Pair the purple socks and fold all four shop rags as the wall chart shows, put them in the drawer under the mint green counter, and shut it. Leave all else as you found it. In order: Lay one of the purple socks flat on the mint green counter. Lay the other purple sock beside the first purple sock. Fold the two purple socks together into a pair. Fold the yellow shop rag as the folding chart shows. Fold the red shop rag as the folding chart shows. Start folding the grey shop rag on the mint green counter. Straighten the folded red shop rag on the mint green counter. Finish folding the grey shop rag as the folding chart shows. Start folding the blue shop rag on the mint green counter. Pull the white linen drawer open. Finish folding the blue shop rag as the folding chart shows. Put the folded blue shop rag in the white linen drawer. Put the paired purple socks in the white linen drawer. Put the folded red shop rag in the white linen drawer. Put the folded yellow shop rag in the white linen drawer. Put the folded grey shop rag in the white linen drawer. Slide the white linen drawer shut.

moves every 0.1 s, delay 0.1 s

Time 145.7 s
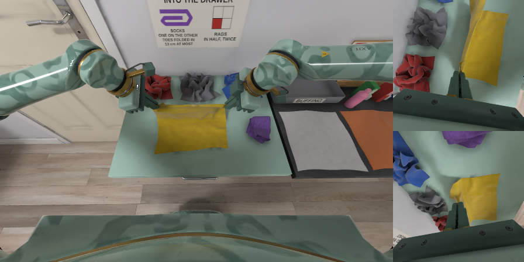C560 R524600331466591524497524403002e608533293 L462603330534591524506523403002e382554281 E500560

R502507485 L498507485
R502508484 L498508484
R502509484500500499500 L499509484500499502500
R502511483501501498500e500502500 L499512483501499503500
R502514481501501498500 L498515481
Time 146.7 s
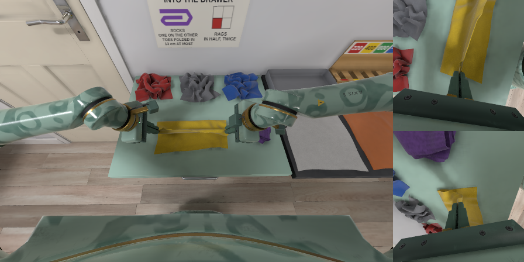C560 R525612315470591528497528404002e609540291 L462615314530591528505528404002e378560274 E500560

L498502498
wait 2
L498500500
hold
R501501500 L498502499
R501504498500500499500 L498505496500499501500
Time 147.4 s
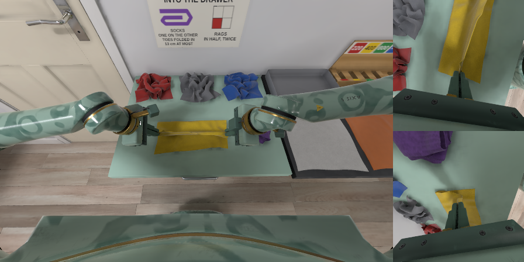C560 R525613314470591528497529404002e609541291 L462616313530591529506528404002e378561273 E500560

R501509496501499498500 L498509492499498501500
R500513494501498497500 L498513488499496502500
R499516493501498497500 L498516486499496502500
R499517493501498497500 L498517485499496502500
R499514494501498497500 L498516485499497501500
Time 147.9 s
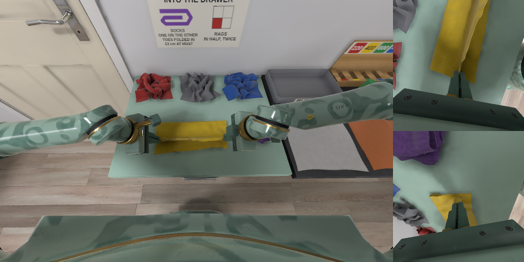C560 R524619311472592529501530405002e607544292 L462622307527592529509527404002e378563272 E500560

R500511495500498497500 L498512489499497501500
R501507497500499498500 L498507493e500501499
R501503498 L499503497e500498501
hold
hold
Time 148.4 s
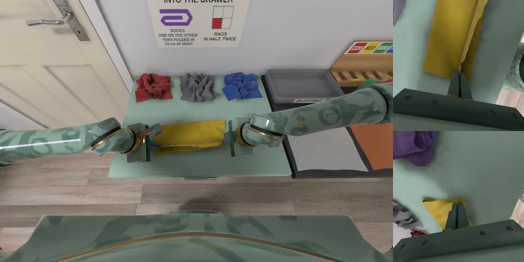C560 R524624309474592528504530405002e605547294 L462626304526592529512526404002e378566270 E500560

hold
R500501501 L499501499
R499501502 L500502499499500501500
R499501502499500499500 L500502499
R499501501499500499510 L500501499499500500510
R499500500499500500508 L500501498499500500508
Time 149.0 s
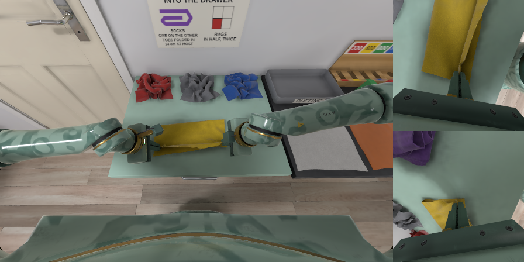C560 R523624310474593528504530405002e604547294 L462627303526593528512526404002e379566271 E500560

R499500499500500500508 L500500497500500500518
R501499498 L500499496
R501499496500500500506 L499499495
R502495495499500500500 L498496494499500501500
R503492494 L497493493498501501504
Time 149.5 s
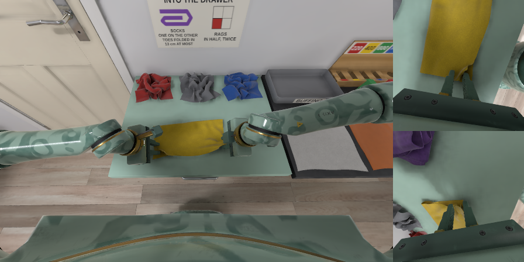C560 R523624309474593527504529404022e604547294 L462627302526593527512525404020e378566270 E500560

R505486493498499499500e505487499 L495488493498502501500
R507483492496499499504e506483498 L493484492498503502500
R508481493496500499500 L491482493497504502500
R509481495496500499500 L491482495497505502500
R511481498496498498500 L489483497497507503500
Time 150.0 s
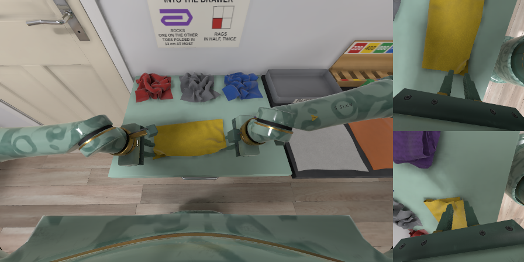C560 R526617306475594523505525403026e607541293 L459620298524594523507522403024e376561269 E500560

R514481500496496497500 L486483499497509503503
R517480500496493496500 L482482500497511504500
R520479500496490495503 L479481500497513505500
R523479500496487495500 L478480500497515505500
R524479501496486495500 L477480501497516505500
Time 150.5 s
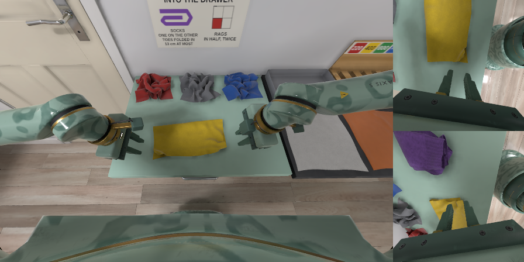C560 R534607305479597514516518403027e613531288 L451611298521597514489516402027e371552267 E500560

R524479501497485495500 L476481501497516505500
R523481500497485495500 L477483501497516505503
R521483500497486496500 L480485500497515504500
R518486501497488497500 L483487500497513503500
R513490500498491498500 L487491500498509502500
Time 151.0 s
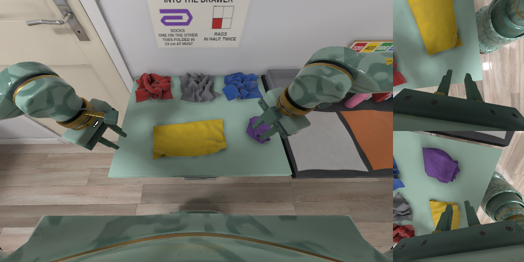C560 R546597305484599504542510410029e620523279 L439602298516599503461509409030e367543262 E500560

R508494500498494498500 L492494500499506501500
R504497500 L496497500
hold
hold
hold
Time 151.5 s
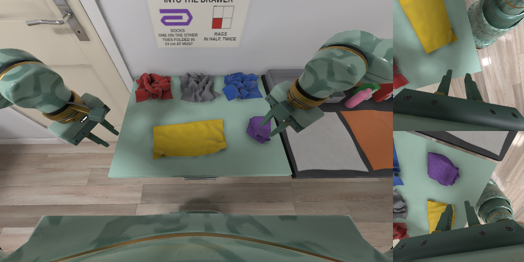C560 R550594305486599500550507414029e621521277 L435599298515599500452507413030e366541260 E500560

B500504500
B501514500
B501528500
L497501500500500500500 B501540500
B501545500
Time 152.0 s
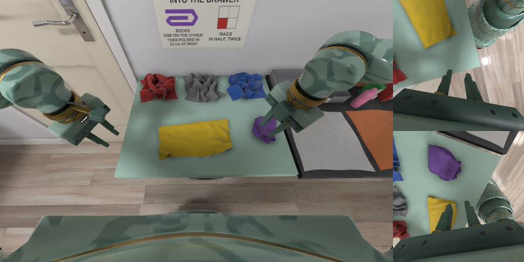C560 R549594305486599500550507414029e622521277 L435599298514599500452506412030e368541260 E500560

B501544501
B501537501
B501524500
hold
hold
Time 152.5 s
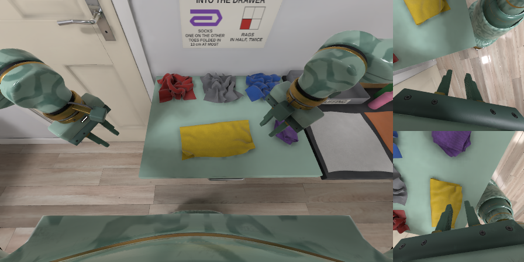C560 R550594305487599500550507414029e622521277 L436599298515599500452507413030e368541260 E500560

hold
hold
hold
hold
hold
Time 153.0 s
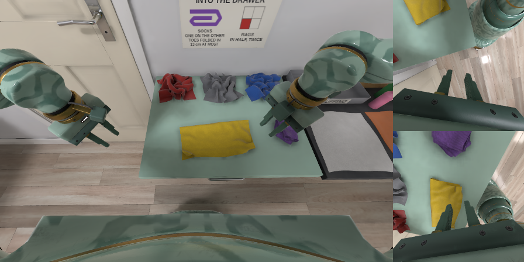C560 R550594305486599500550507414029e621521277 L435599298514599500452506413030e366541260 E500560

hold
hold
R500500500500501500500 L501500500
R499500500500502500503 L503500500500501500500
R498501501499503500500 L505501500501502500500
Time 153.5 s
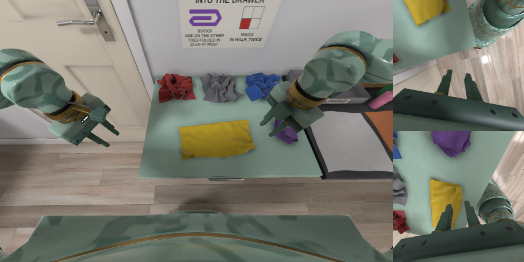C560 R550594306486599500549507413029e621521277 L436599299514599500452507413030e366541260 E500560

R497502502499504500500 L507502499501502500500
R496503502499506499500 L510503499501503501500
R496503503498508499500 L512503500502504501500
R495503504498509499500 L514503501502505501500
R494504504498510499500 L516504500502506501500
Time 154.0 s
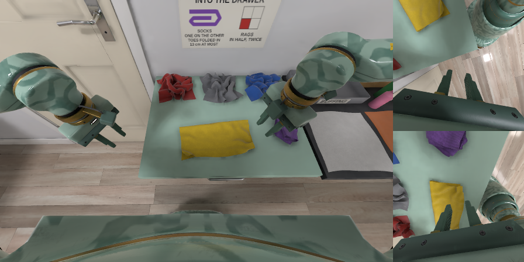C560 R548595307487599498540504409032e619522280 L440601299513599501447508416030e368543265 E500560

R493505504498511499500 L518504500502506501500
R493505505497513499500 L520505500502506501503
R492506505497514499500 L522506500503507501500
R492506506497515499500 L523506500503508501500
R491507506497515499500 L524506500503508501500
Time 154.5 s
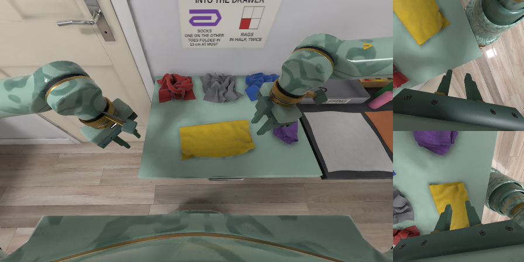C560 R544598309489599496519498402032e614523285 L451603299511599504437510423030e374546274 E500560

R491507507497516498500 L525506501503508501500
R490507506497517498500 L526507501503509502500
R490507507497518498500 L527507501503509502500
R490508507497518498500 L527507500503509502500
R489508507497518497503 L528507500503509502500
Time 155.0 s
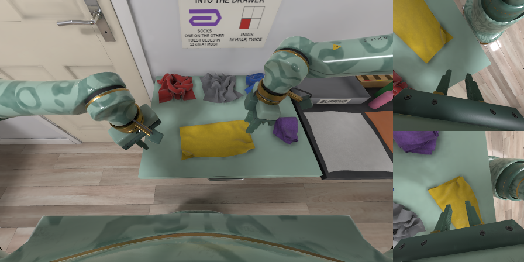C560 R539602313491599493488492401032e608526291 L464607300509599507426511434033e386549287 E500560

R489508507497518497500 L529507501503509502500
R489508508497519497500e485503511 L529507501503510502500
R489508508497519497500 L529507500503510502500
R488508507497519497500 L529508500503510502500
R489508507497519497500 L528508500503509502500
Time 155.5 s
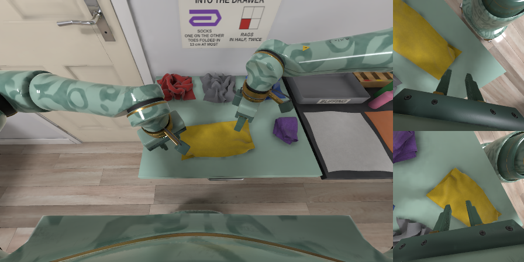C560 R533607317493599489455487412035e600529297 L479611300506599511415511449033e402551298 E500560

R489508508498519496500 L528507501503509502500
R489508508498519496500 L528506500503509502500
R489508507498518496500 L528507500503509502503
R490508507498518497500 L527507501503509502500
R490507507498518496500 L526506501502509502500
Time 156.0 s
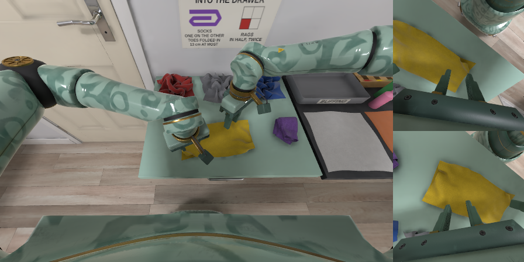C560 R527611322496599486427487433035e592533302 L494616301504599515407509464036e419551304 E500560

R490507507498517496500 L525506500502508502500
R490507507498516496500 L523506500502508502500e527504502
R491507506499516497500 L522506500502507502500
R491506505499515497500 L521505500502507502500
R491505505499514497500 L519504500502506502500
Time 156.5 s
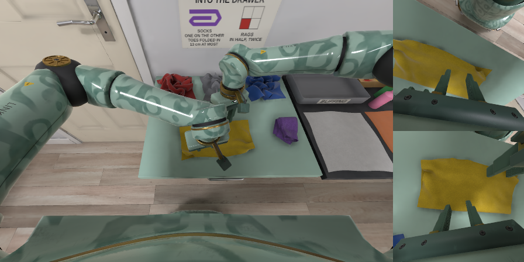C560 R522615325498598483410491458035e585537305 L506619302501598518403505478036e434552306 E500560

R492506505499513496503 L517504500502506502500
R493505505499512497500 L515504500501505501500
R494504505499511497500 L513503500501504501500
R495504504499509497500 L511502500501503501500
R495504503499508498500 L509501500501503501500
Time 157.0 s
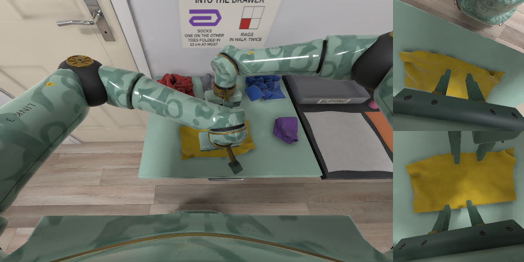C560 R518618328500598480402495479038e579540307 L514621302500598520401503487036e444552306 E500560

R495503502500507498500 L506501500
R497501502500505499500 L504501499500502500500
R498501501500503499500 L501500499500501500500
R499500500500502499500
R499500500
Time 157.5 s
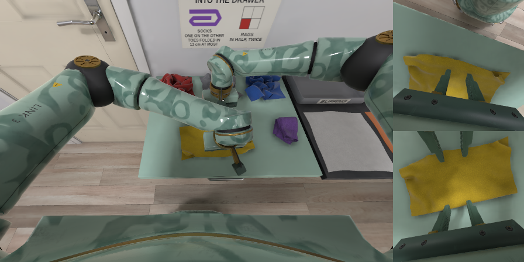C560 R517619329500598479401498489038e576541307 L517622302500598521401502490036e448552306 E500560

R499499500500501500500 L500500500
hold
hold
R500502499 L500501500
R500504498501500500500 L501504501499500500500
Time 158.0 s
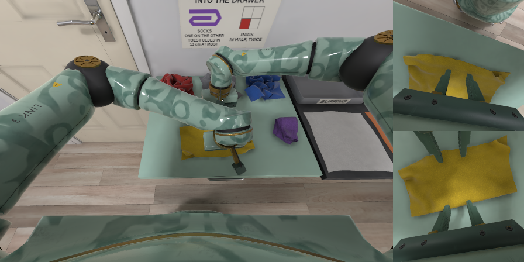C560 R516619329500598479400498490038e575542308 L517622302500598521401502490036e448552306 E500560

R499507498502500500500 L501507502
R499509497503500500500 L501509503498500500500
R499511497503499500500 L501510503497500500500
R499511497 L502511503
R499508498502500500500 L502508502498500500500
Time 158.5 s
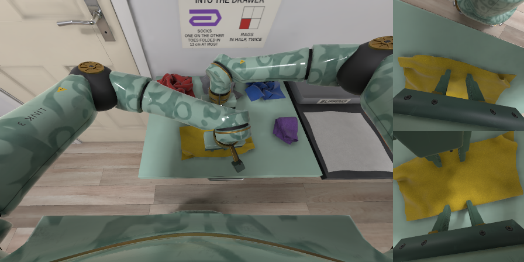C560 R516624328501598483401499490038e575544307 L517626304500599517401501490036e448554305 E500560

R500506498 L501505502
hold
L500502500
hold
hold
R500501499500500501490 L500502500500500499493
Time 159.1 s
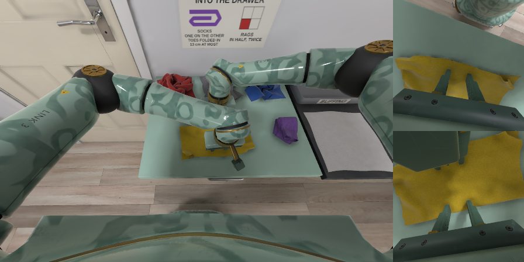C560 R516626328501599484400499490038e575545307 L518628304499599516401501490036e448556305 E500560

R500501499500500501490
R500501499500500500500
R500501500500500500504
R500501500500500500496 L500502500500500500493
hold
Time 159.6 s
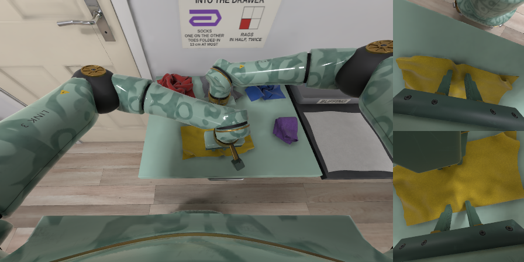C560 R516626328500599484400499490031e576545307 L518628304500599515401501490023e448556305 E500560

hold
hold
R500501499500500500492 L501502500501500499494
hold
hold
R500501500500500500503
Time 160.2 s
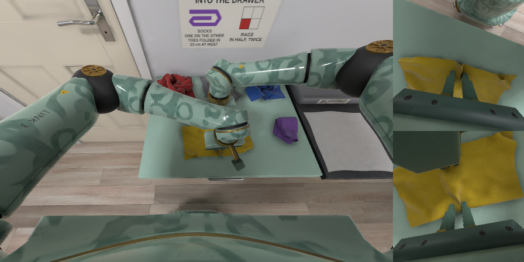C560 R516626328500599485400499490016e576545307 L518628305500599516401501490017e448556305 E500560

R500501500500500500494 L500502500500500500493
hold
hold
hold
R500501500499500500496 L500502500500500500497
L500502500500500500497
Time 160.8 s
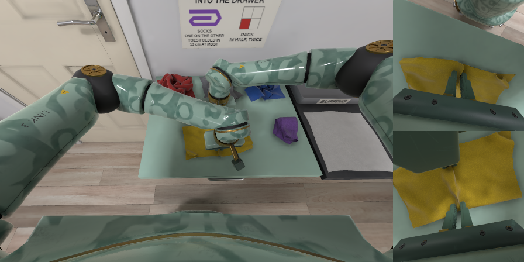C560 R516626328500599485400499490011e576545307 L518628305499599516401501489010e448556305 E500560

R500501499500500500503 L500502500500500499503
hold
R500501500500499500495 L500502499500500500495
hold
hold
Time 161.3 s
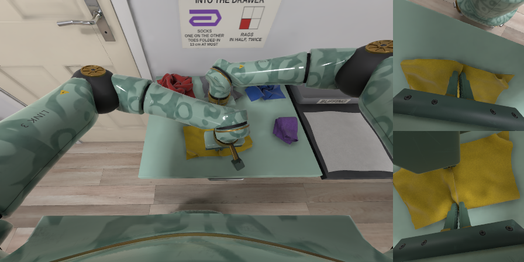C560 R516626328501599484401499490006e576545307 L518628305500599516401502489004e448556305 E500560

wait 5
R499498500500500501500 L499499499
R499495500 L498495499
R497489499500500501500 L497489499500500501500
R496483498500500502500 L496484498500500502500
R495480499500501502500 L495481497500500502500
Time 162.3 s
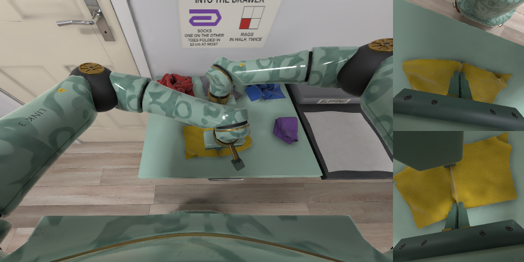C560 R515624327500599484401498490003e576544307 L517626304499599516401501490002e448554305 E500560

R495479499500501502500 L495480497500500502500
R495480499500500502500 L495480498500500503500
R496482499500500502500 L496482498
R497486499 L497486498
R498490499 L498491498499500501500
